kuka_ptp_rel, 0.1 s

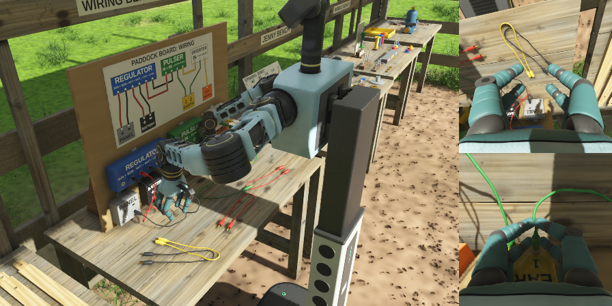R joints 66 11 -103 47 83 -61 -50, 545 -112 62, 2 0 -100, -1 100 0, 0, tips 19 -7 129, 19 6 129, -19 12 130, -19 -11 130. L joints 69 109 -92 134 78 -66 -72, 295 402 236, 7 -1 -100, 17 99 0, 35, tips 19 26 131, 19 -26 131, -19 -26 131, -19 26 131. Torso joints 857. Base. Camera -411 1101 992, 50 -71 -49, -82 -57 -2

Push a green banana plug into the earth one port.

R: PTP_REL {A1 -0.20, A2 -0.75, A3 0.29, A4 -1.62, A5 0.28, A6 -0.08, A7 -0.99}
L: PTP_REL {A1 0.00, A2 -0.09, A3 0.01, A4 -0.07, A5 0.01, A6 -0.03, A7 0.01}
L: GRIP(35.6)
